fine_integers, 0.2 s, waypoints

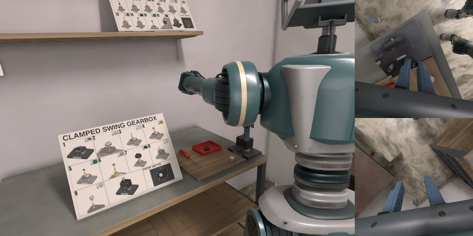R 390 -228 180, -1 0 -100, -2 100 0, 40. L 440 75 97, 1 0 -100, -99 13 -1, 13. Base. Camera -549 346 530, 95 6 -30, 5 -100 -6
39004,-22813,17952,258,-31347,-41,3958,43969,7454,9736,-20710,23595,-106,1344,0,0,0

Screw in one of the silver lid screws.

39005,-22820,17947,251,-31357,-48,3958,43976,7423,9742,-26173,17308,-94,1344,-19,12,1
